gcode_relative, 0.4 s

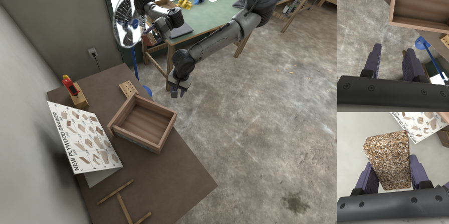R 280 -162 1225, 62 -72 -31, 24 56 -80, 54. L 538 -6 1128, -1 -2 -100, -40 -92 2, 40. Base. Camera 1019 -53 1700, -53 1 -85, -5 100 5

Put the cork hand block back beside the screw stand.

T1 G91 G1 X-2.0 Y-46.1 Z-33.8 A-5.3 B20.3 C11.5 S44.4
